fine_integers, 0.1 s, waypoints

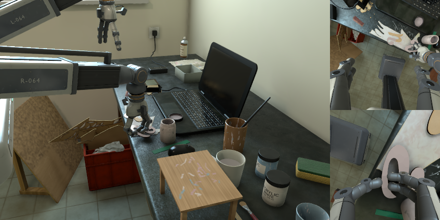R 551 38 17, -1 0 -100, 93 37 -1, 9, tips 0 -14 129, 12 12 130, -12 13 131. L 527 257 329, 0 0 -100, 17 -99 0, 126, tips 0 75 145, 12 -74 147, -12 -74 147. Camera 241 -839 579, 39 81 -44, 90 -44 1
55103,3768,1685,-17649,-25955,121,887,0,-1369,12874,1152,1190,12992,-1151,1266,13086,52742,25721,32927,-31272,-2690,6,12610,0,7515,14544,1152,-7409,14653,-1152,-7409,14653

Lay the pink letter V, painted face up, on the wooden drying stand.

55105,3770,7685,-17647,-25953,129,0,0,-1120,12771,1152,1123,12934,-1152,1090,12899,52809,25767,32945,-31269,-2537,6,12610,0,7515,14544,1151,-7410,14652,-1151,-7410,14652
